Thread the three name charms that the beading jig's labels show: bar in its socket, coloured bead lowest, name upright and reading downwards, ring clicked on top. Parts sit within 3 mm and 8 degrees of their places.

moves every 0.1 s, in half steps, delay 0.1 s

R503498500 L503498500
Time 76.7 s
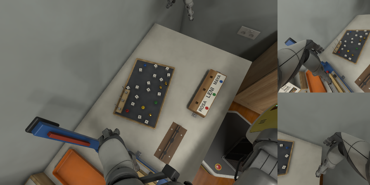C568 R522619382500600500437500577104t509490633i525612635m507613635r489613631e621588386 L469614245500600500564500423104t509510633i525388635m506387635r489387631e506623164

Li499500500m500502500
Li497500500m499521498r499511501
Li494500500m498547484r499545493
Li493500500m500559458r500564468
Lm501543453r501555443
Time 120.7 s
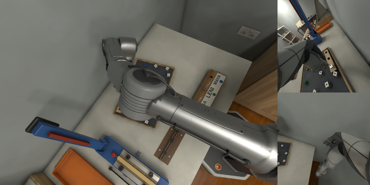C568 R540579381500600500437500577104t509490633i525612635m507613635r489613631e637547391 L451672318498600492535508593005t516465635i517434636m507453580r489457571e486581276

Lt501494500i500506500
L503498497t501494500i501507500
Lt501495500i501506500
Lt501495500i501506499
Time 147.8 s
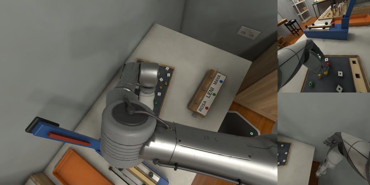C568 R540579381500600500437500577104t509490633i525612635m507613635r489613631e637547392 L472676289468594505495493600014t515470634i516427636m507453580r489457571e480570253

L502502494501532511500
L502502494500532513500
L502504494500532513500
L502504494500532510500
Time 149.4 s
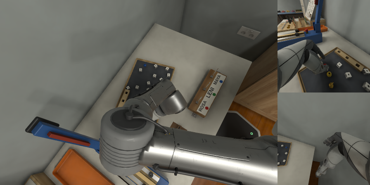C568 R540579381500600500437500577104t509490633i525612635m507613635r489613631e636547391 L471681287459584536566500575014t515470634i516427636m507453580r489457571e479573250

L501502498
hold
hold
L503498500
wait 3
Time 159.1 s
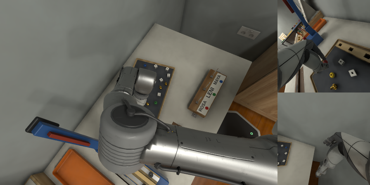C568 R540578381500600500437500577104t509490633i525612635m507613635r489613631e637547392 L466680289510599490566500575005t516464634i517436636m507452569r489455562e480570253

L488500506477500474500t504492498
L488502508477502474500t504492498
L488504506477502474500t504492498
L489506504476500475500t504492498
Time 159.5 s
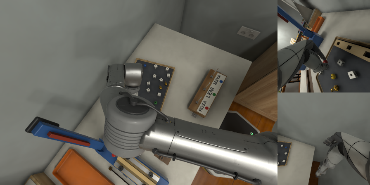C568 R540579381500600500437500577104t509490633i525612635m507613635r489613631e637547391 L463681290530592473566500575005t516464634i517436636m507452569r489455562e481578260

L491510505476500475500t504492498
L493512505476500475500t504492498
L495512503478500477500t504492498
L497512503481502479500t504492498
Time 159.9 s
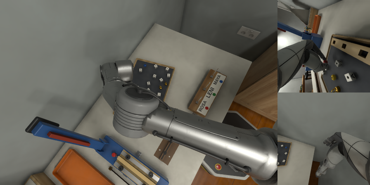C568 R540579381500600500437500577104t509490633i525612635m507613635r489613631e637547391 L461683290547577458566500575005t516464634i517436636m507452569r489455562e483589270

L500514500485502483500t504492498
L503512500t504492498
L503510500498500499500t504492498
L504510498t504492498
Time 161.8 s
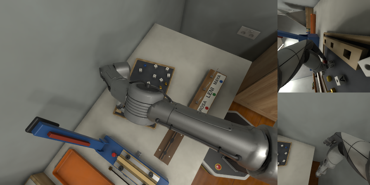C568 R540579381500600500437500577104t509490633i525612635m507613635r489613631e637547391 L461688290555568452566500575009t516467635i517433637m507452569r489455562e486599275

Lt499506500i499493499m500503505r500501506
Lt500503500i500496499m500502505r500501506
Lt500499500m500500503r500501505
L503496500500498503500t500499500m500500502r500501504
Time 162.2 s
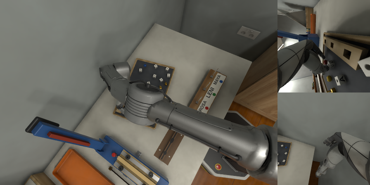C568 R540579381500600500437500577104t509490633i525612635m507613635r489613631e637547391 L461688290555568452566500575016t515472634i516427635m507454574r489456568e486599275

L505490497507494511500t500499500m500500502
L507484495510492519500
L508480494514490524500m499500502
L509482495516488528500m499500502
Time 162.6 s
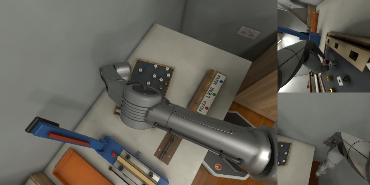C568 R540579381500600500437500577104t509490633i525612635m507613635r489613631e637547391 L462687290548578459562503578015t515471634i516427635m507454576r489457571e483592270

L508482496517486529500m500500502
L507484495517486529500m500500503
L509486495517486529500e495462475
L509486495519486528500m500499502e496462479
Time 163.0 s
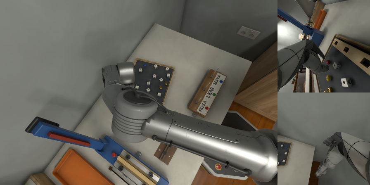C568 R540579381500600500437500577104t509490633i525612635m507613635r489613631e637547391 L462684290532592475553505585015t515471634i517427635m507454579r489457571e481582262

L509488495519486528500e496470476
L509490495517486529500
L508490496517488529500
L508492496516488528500
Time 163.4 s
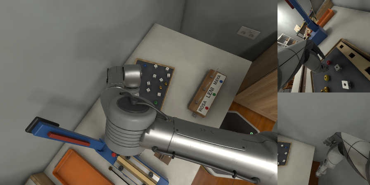C568 R540579381500600500437500577104t509490633i525612635m507613635r489613631e637547392 L463683289512599490543504590015t515471634i517427635m507453580r489457571e480575257

L508494496516486528500
L508494496516486528500e497500487
L508496496515488525500e495506483
L505498497510492519500e498504493
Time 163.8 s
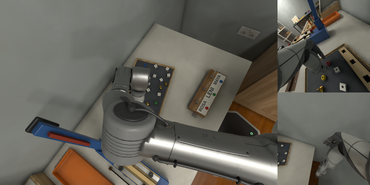C568 R540579381500600500437500577104t509490633i525612635m507613635r489613631e637547392 L463682289491600503533501594015t515471634i517427635m507453580r489457571e480573252

L504496498505496509500
hold
hold
hold
hold
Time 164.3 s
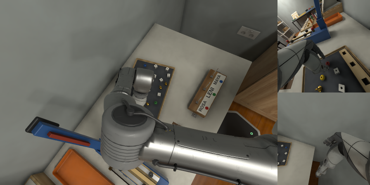C568 R540579381500600500437500577104t509490633i525612635m507613635r489613631e637547392 L463682289487599505532500595015t515471634i517427635m507453580r489457571e480573252

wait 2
L501514498t501497500i500502500
L500530497t501495500i500505500
L501526498t501495500
L503514500t501495500i500505500
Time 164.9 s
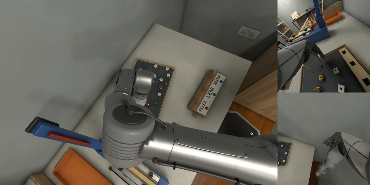C568 R540579381500600500437500577104t509490633i525612635m507613635r489613631e637547392 L463686289487599504532500595011t515468634i517429635m507453580r489457571e479576253

Lt501496500i500505500
Lt500496500i500505500
Lt501496500i501505500
Lt500496499i500504499m500500499
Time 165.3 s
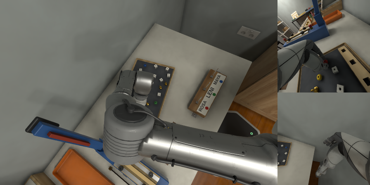C568 R540578381500600500437500577104t509490633i525612635m507613635r489613631e637547392 L463688289487599505532500595005t516465635i517434636m507453580r489457571e479576253

Lm500500497r500499497
Lt501493498i501507498m500500496r500500497
Lr500500497
L503490500m500500497r500499497
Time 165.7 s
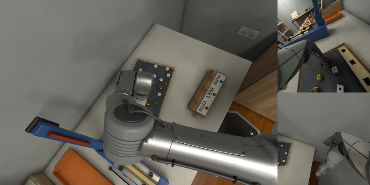C568 R540579381500600500437500577104t509490633i525612635m507613635r489613631e637547392 L463688289487599505532500595004t516464634i517435636m507453577r489456568e479576253

L504482498499498502500
L508466499499488502500
L517452501500478500500
L542446506500472500500
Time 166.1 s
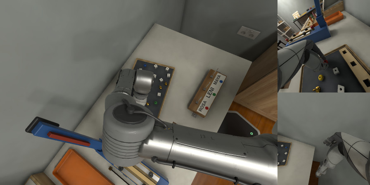C568 R540579381500600500437500577104t509490633i525612635m507613635r489613631e637547392 L464683289486599503526500597004t516464635i517435636m507453575r489455566e480573252

L568444509500466500500
L586450511500464500500
L595460510500464500500
L599466511500462500500
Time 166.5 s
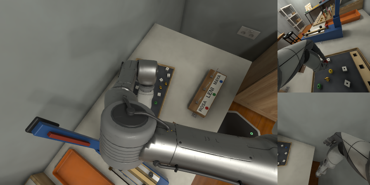C568 R540579381500600500437500577104t509490633i525612635m507613635r489613631e637547392 L479672291485599501501500600004t516464635i517435636m507453575r489455566e481569253

L599466511500462497500e506492521
L601466512500464497500
L601466512500464497500
L601466512500462497500
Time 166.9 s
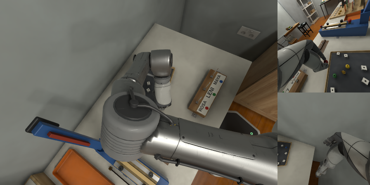C568 R540579381500600500437500577104t509490633i525612635m507613635r489613631e636547391 L500664293486599497474499597004t516464635i517435636m507453575r489455566e482567257

L599466511501462498500
L599466511501464498500
L599468511500464497500e508490522
L601470512500462497500
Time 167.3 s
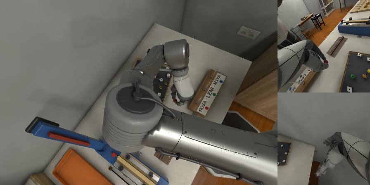C568 R540579381500600500437500577104t509490633i525612635m507613635r489613631e636547391 L521657296487599494448499586004t516464635i517435636m507453575r489455566e484565261

L601476512501462498500
L591486509501462498500
L576498508500464497500
L550512505500468497500
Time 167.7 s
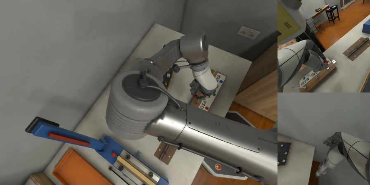C568 R541579381500600500437500577104t509490633i525612635m507613635r489613631e636547392 L541653298489599490427499568004t516464635i517435636m507453575r489455566e485564266

L524518502501472498500
L508512499
L504504498501494498500
hold
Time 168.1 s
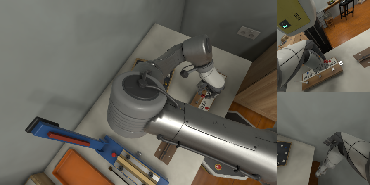C568 R540579381500600500437500577104t509490633i525612635m507613635r489613631e636547392 L546656299491599489417499556004t516464635i517435636m507453575r489455566e484567265

hold
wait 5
L501500498
hold
hold
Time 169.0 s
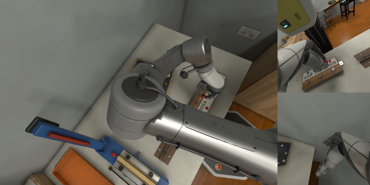C568 R541579381500600500437500577104t509490633i525612635m507613635r489613631e637547392 L546656299492599489417499555004t516464635i517435636m507453575r489455566e484567265

hold
L501502498
L500506500
L500510500
L501510498
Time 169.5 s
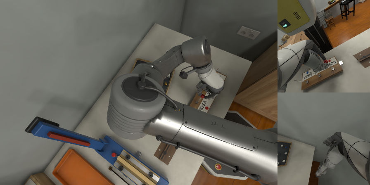C568 R541579381500600500437500577104t509490633i525612635m507613635r489613631e637547392 L545657299492599489417500555004t516464635i517435636m507453575r489455566e484568265

L501506498
hold
hold
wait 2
L503546500t500497499i500503499e500528518
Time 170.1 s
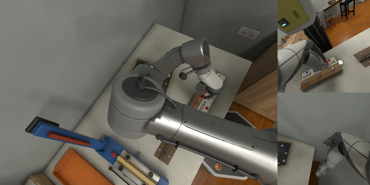C568 R541579381500600500437500577104t509490633i525612635m507613635r489613631e637547392 L545658299492599489417499555004t516464635i517435636m507453575r489455566e484568265

L503592500t500501500i500501500e499556530
L501598498i500499500e502562533
L501578498e501554521
L503544497t500501500i500499500e501536511
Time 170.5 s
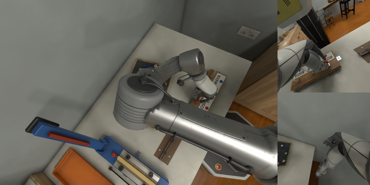C568 R540579381500600500437500577104t509490633i525612635m507613635r489613631e636547392 L545678299492599488417500555006t516465635i517434636m507453575r489455566e484580271

Li500498500e500512503
L501498498t499505500i499494500
Lt499506500i499493500m500500502r500501503
Li499495500r500501504
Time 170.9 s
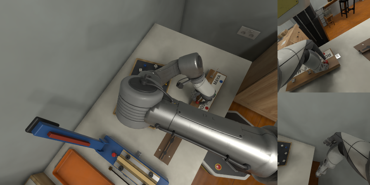C568 R541578381500600500437500577104t509490633i525612635m507613635r489613631e637547391 L545679299492599489417499555012t515469635i516429636m507453575r489455566e484581271

Lm500500502r500501504
Lm500500502r500500503
L504490498m500500502r500500502
L503472500m499500502
